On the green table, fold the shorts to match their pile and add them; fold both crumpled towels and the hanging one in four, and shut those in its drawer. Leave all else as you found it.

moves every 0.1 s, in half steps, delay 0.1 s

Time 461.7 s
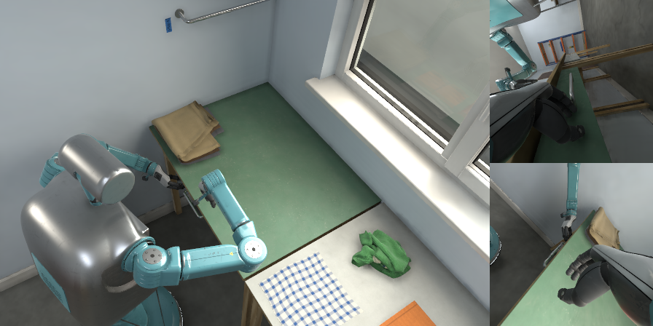C551 R480832462521597488452521585029t515525624i521569625m504569625e517790387 L441882520587544523463528589029t515475624i521431625m504431625e349814510

L503502503
hold
L505500503
L507500505
L508500506t498505501
L510502505
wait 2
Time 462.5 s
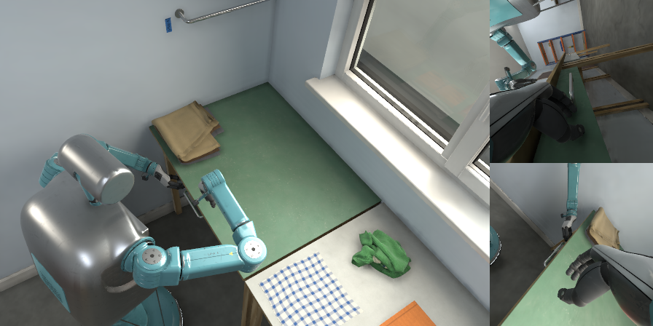C551 R480832462521597488452521585029t515525624i521569625m504569625e517790387 L441883520587544523463527589027t516474624i521431625m504431625e349814510

L510500505t498507501
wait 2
R501500499t500494500i500506500m500506500 L501500501t497514500i500495500m500494500
R500500497t500488500i500511500m500512500 L492500497t497522500i500489500m500488500
R497498497t500484500i500516500m500516500 L476500492t497529498i500485500m500484500
R493496495t500482500i500517500m500517500 L463500485t498531497i500483500m500483500
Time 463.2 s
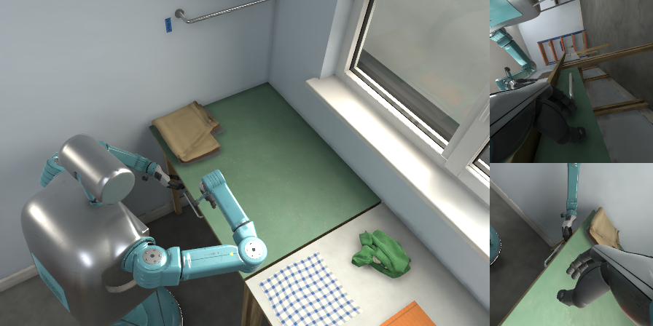C551 R480832462521597488452521585045t515517624i521577625m504577625e517790386 L440882520587544523463527589049t514488625i521423625m504423625e347814510

R492496491t500482500i500517500m500518500 L454500482t501517499i500482500m500483500
R492496491t500484500i500514501m500518500 L455500479i500485500m500482500
R492496491t500486499i500514499m500515500 L456498478t502502501i500486499m500484500
R492494491t500490499 L455498476t501502500e465484499
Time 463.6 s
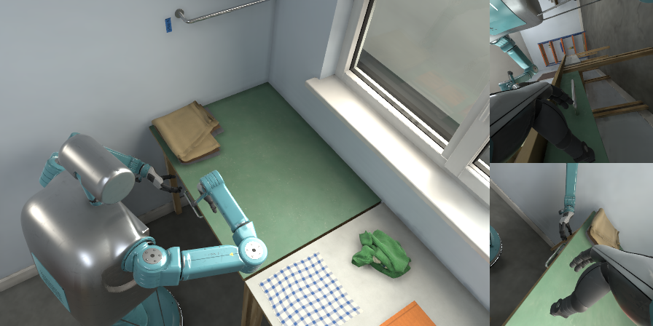C551 R478831460521597488452521585089t515495625i521599626m504600625e517790386 L431882516587544523463527589094t514510623i521401626m504401626e338812510

R491494490 L456494475497502503500i500495499
R488494489i500502499 L459490475493502507500
R488494489m500501500 L459486475490504509500
R488494489 L459484475489504512500
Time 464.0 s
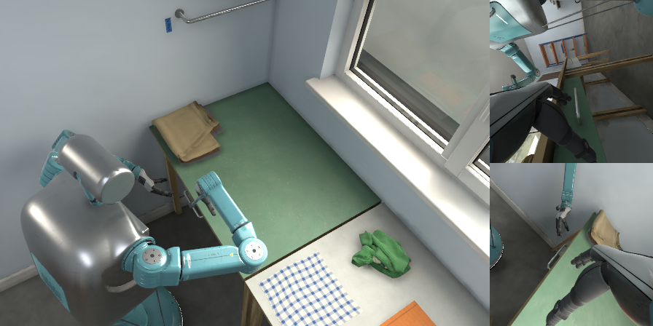C551 R476830458521597488452521585096t515488623i521603625m504606625e517789385 L422881510586547521463529588096t515512623i521395624m504394625e330807510

R488494489 L462482475488506513500
R489494491 L463482477488506513500
R491494492 L464478478489504512500
R491494492 L463476477489504512500
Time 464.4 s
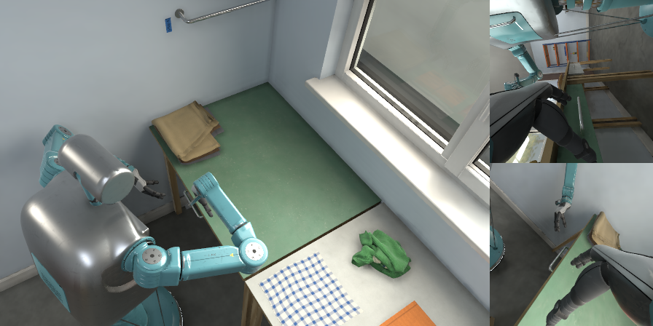C551 R473829456521597488452521585096t515488623i521601626m504606625e518789385 L413877505581557513463533587096t515512623i521395624m504394625e324800510

R491494492 L466474477488504513500
R492494494 L467472478488504513500
R493496495 L470472478491504514500
R493496495 L474472480491504514500
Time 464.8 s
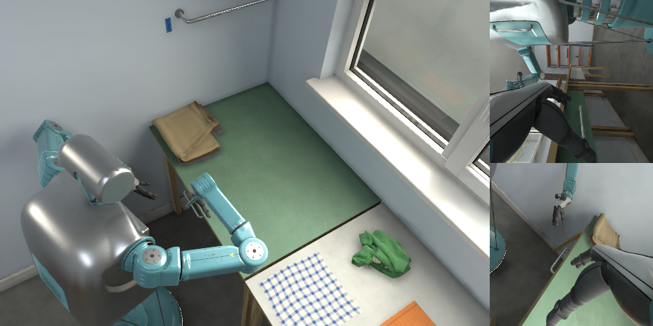C551 R472827454521597488452521585096t515488623i521601626m504606625e518789385 L406872500576565507461536585096t515512623i521395624m504394625e317792509

R496496496 L481476485491504511500
R497496497 L485482489494504508500
L492490494
R499500499
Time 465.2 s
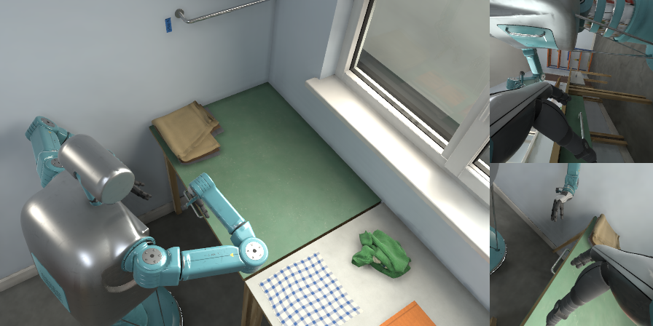C551 R471827453521597488452521585096t515488623i521601626m504606625e518788385 L402867496571570502461538584096t515512623i521395624m504394625e314789508

hold
hold
hold
hold
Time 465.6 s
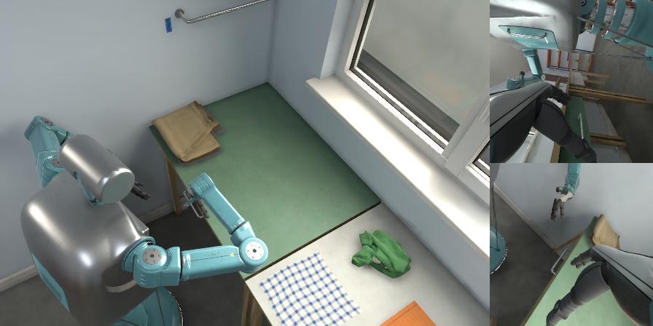C551 R471827453521597488452521585096t515488623i521601626m504606625e518788385 L402867496571571501461538584096t515512623i521395624m504394625e314789508

hold
hold
hold
hold
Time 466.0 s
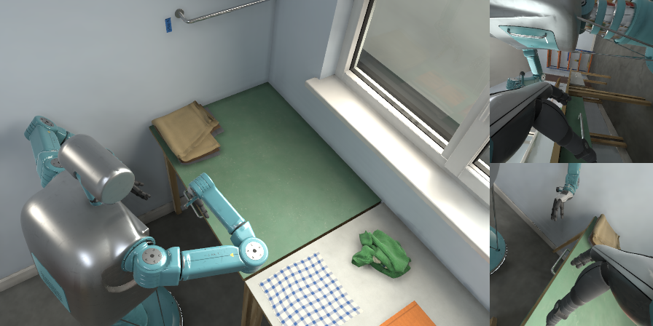C551 R471827453521597488452521585096t515488623i521601626m504606625e518788385 L402867496571570501461538584096t515512623i521395624m504394625e314789508

done
